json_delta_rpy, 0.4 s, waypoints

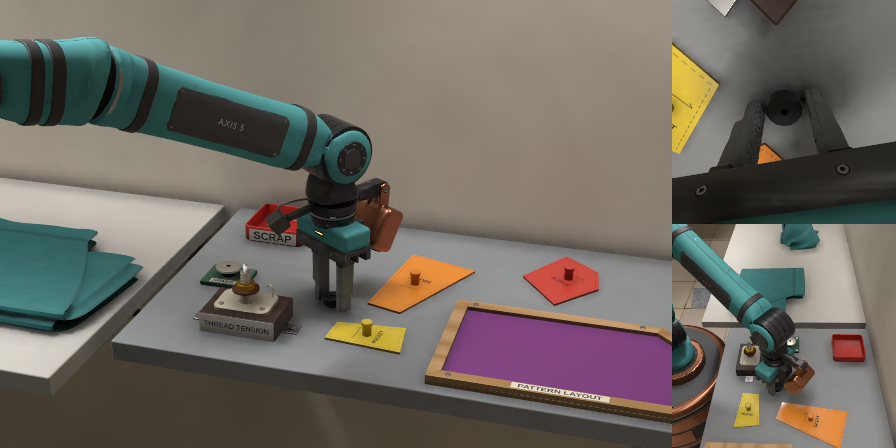R 563 -397 15, 0 0 -100, 58 81 0, 38. Camera -817 -781 758, 88 24 -40, 27 -96 0

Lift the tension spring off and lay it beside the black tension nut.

{"arm": {"position": {"x": -4.4, "y": 5.9, "z": 59.6}, "rotation": {"roll": -1.6, "pitch": -2.3, "yaw": 0.0}}}
